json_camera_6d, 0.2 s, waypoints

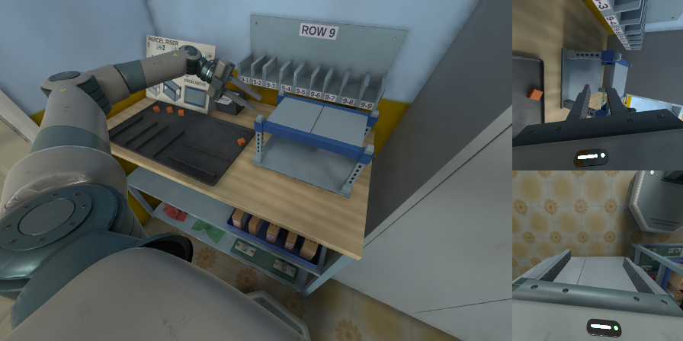R 582 430 333, 0 66 75, -82 -43 37, 128. L -4 -247 690, 85 49 18, 48 -60 -64, 36. Base. Head 34 49. Camera 1319, 0 -66 -75
{"right": {"position": [0.582, 0.430, 0.333], "rotation": [-0.566, 0.620, -0.544, -0.825, -0.426, 0.372], "gripper": 0.128}, "left": {"position": [-0.004, -0.247, 0.690], "rotation": [0.205, -0.628, 0.751, 0.482, -0.603, -0.636], "gripper": 0.036}, "base": [0.000, 0.000, 0.000], "head": [0.600, 0.850]}

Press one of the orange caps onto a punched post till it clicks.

{"right": {"position": [0.582, 0.430, 0.333], "rotation": [-0.566, 0.621, -0.543, -0.825, -0.426, 0.372], "gripper": 0.128}, "left": {"position": [-0.013, -0.232, 0.703], "rotation": [0.071, -0.611, 0.788, 0.623, -0.590, -0.513], "gripper": 0.036}, "base": [0.000, 0.000, 0.000], "head": [0.598, 0.850]}
